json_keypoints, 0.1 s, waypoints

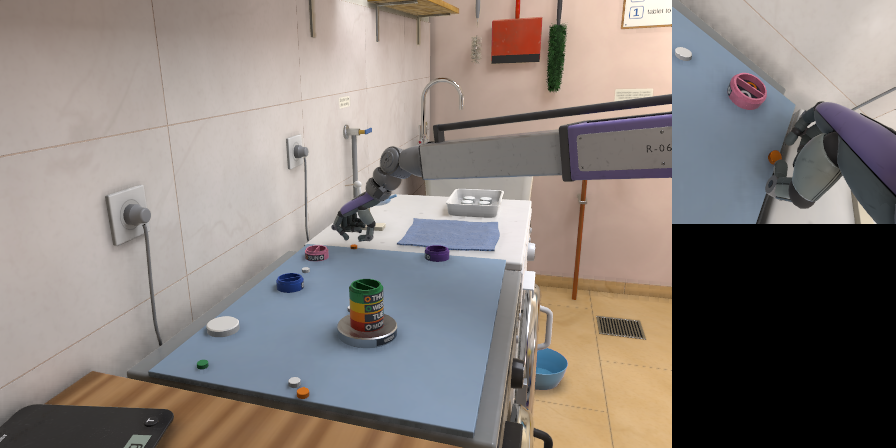R 909 -119 877, 0 0 -100, 97 23 0, 8, tips 17 29 105, 18 67 105, 6 37 87, -8 32 78, -18 33 71. Base. Camera 162 930 1307, 58 -76 -28, -80 -60 -4
{"arm": {"points": [909.6, -119.7, 996.6, 895.3, -122.7, 876.7, 922.8, -116.2, 876.5], "thumb": [17.1, 28.7, 104.6], "index": [17.5, 67.4, 105.4], "middle": [6.2, 36.6, 86.8], "ring": [-8.4, 31.8, 78.3], "little": [-18.4, 32.7, 70.6]}, "base": [0.0, 0.0, 0.000]}

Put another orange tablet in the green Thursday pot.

{"arm": {"points": [908.3, -119.4, 977.8, 894.6, -122.7, 857.8, 922.6, -115.8, 857.9], "thumb": [17.1, 28.6, 104.6], "index": [17.0, 67.6, 105.5], "middle": [6.1, 36.9, 86.9], "ring": [-8.5, 31.2, 77.2], "little": [-18.1, 32.9, 71.0]}, "base": [0.1, -0.4, 0.000]}
